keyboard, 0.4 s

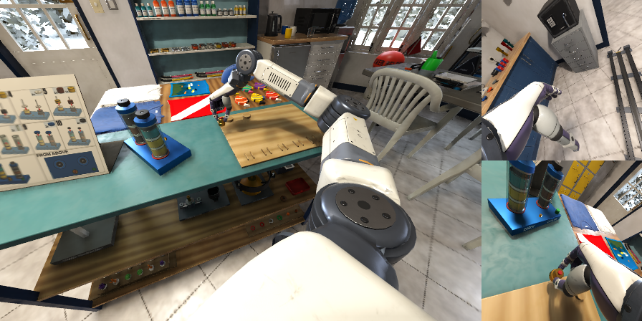R -78 324 579, -1 100 -7, -96 1 29, 8, tips 15 31 124, 15 62 125, 7 45 63, -10 42 56, -22 41 51. L -554 238 -562, 0 100 0, 62 0 79, 96, tips 15 12 123, 21 -106 124, 4 -106 125, -13 -107 122, -28 -104 102. Base. Head -45 44. Camera 405, 0 69 72, 100 0 0

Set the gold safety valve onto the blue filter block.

R> a90 r4 s32 q1 x8
